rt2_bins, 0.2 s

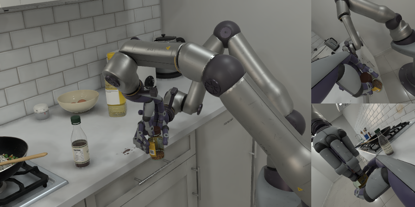R 451 -59 992, -29 90 -31, 95 30 -1, 39, tips 18 21 137, 25 76 138, 6 77 136, -14 76 133. L 451 -63 1042, -3 -1 -100, 36 93 -2, 30, tips 22 -26 137, 24 -73 138, 5 -72 138, -11 -28 71. Camera 286 935 1505, 14 -92 -35, -99 -13 -7

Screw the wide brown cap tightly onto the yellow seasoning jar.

0 128 128 128 128 128 128 195 128 128 128 128 128 128 128 128 128 128 128 128 128 128 128 128 128 126 217 128 128 128 128 128 128 128 128 128 128 128 128
